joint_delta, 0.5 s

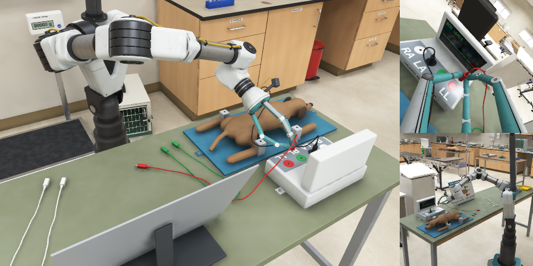R joints 118 8 -115 87 -131 73 2, 778 33 133, 86 -15 -48, -9 -98 16, 6, tips 0 -16 198, 1 4 198, -6 3 198. Torso joints 266. Base. Camera 987 -772 728, -45 67 -59, 82 57 3

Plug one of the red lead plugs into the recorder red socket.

R483497491500483498515511t500518494i481485489m524487488 B500500500
